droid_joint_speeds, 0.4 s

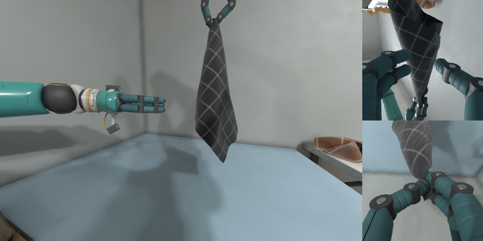R joints 138 56 -71 76 99 -106 -22, 558 -135 419, 35 -2 -94, 26 96 8, 0, tips 0 1 142, 12 2 147, -12 2 147. L joints 69 59 -47 96 -27 39 9, 537 24 193, 8 -99 -7, 100 8 0, 30, tips 0 24 145, 12 -23 146, -12 -23 146. Torso joints 424. Base. Head -5 8. Camera 194 -8 198, 99 -9 -14, -9 -100 0

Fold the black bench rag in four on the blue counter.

[-0.01, -0.01, 0.05, -0.02, -0.03, -0.04, -0.60, 1.00, 0.000, 0.000, 0.000, 0.000, 0.000, 0.000, 0.000, 0.000, 0.000, 0.00, 0.00, 0.00, 0.00, 0.00, 0.00, 0.00, 0.76, 0.000, 0.000, 0.000, 0.000, 0.000, 0.000, 0.000, 0.000, 0.000, 0.000, 0.000, 0.000, 0.000, 0.00, 0.00]
